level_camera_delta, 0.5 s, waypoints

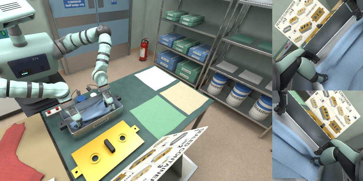R -259 653 463, 1 100 -1, 65 -1 -76, 1, tips 13 29 106, 21 41 105, 3 45 106. L -122 656 588, 1 100 -1, -65 1 76, 49, tips 13 -9 104, 18 -70 105, 3 -71 105. Base. Camera 1517, 4 65 76, 100 -6 0

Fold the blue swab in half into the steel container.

R499502502500500500533t500480498i499529501m501520499 L501502500500500500499t500500501i500500500m500500500 B500500500
